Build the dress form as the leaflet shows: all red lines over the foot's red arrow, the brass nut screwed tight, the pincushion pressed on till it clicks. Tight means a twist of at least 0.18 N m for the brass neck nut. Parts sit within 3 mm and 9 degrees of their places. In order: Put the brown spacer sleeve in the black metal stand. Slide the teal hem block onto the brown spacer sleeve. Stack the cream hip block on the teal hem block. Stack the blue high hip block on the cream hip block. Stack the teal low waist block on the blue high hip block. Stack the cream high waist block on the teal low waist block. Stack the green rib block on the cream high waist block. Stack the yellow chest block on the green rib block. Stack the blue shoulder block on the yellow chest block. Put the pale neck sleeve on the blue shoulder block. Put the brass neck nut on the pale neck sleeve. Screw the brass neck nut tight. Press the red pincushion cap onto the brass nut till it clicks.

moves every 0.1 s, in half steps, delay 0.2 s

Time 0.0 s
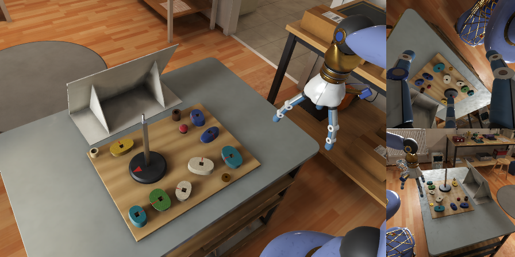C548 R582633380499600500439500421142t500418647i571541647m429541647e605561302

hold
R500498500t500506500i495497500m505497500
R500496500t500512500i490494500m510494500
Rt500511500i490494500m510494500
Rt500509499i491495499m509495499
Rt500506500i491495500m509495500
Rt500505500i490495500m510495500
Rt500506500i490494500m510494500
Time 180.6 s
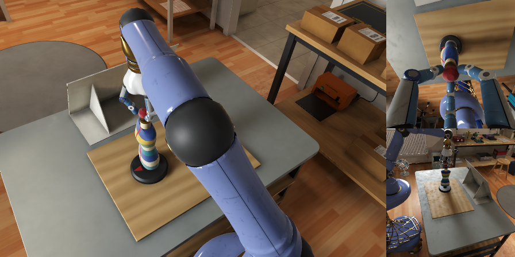C548 R473642392499600500600501495032t500476646i521512646m479512646e506577318

R500468500t500490500i509505500m491505500
R505452493
R510444487i504502500
R517440480
R519444476i501501500
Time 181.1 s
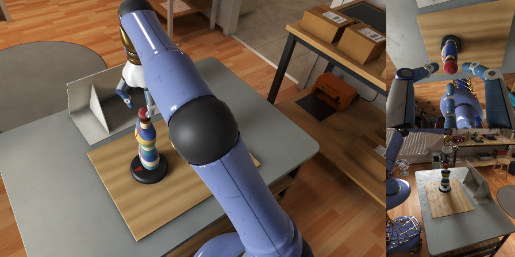C548 R474634391499600501600501495052t500465646i529517646m470517646e507576318

R519454478
R512466483
R507482491
hold
hold
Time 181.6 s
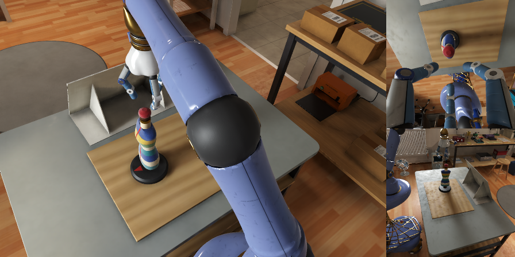C548 R478622386499600501600501495054t500465646i531518646m470517646e513572314

hold
hold
hold
hold
hold
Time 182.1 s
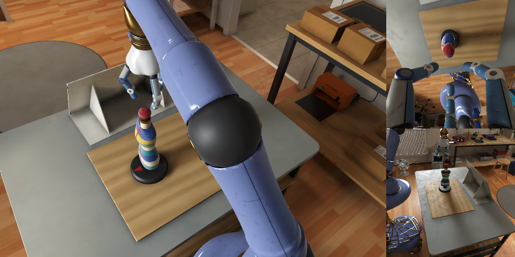C548 R478622386499600500600501495055t500465646i531518646m470517646e513572314

hold
hold
hold
hold
hold
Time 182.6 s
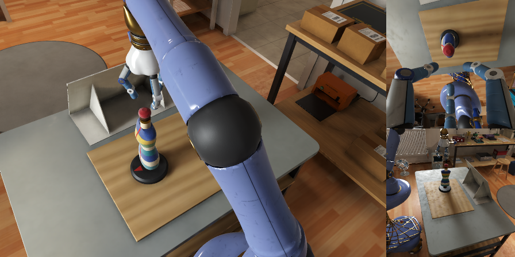C548 R478622386499600500600501495055t500465646i531518646m470517646e513572314

done
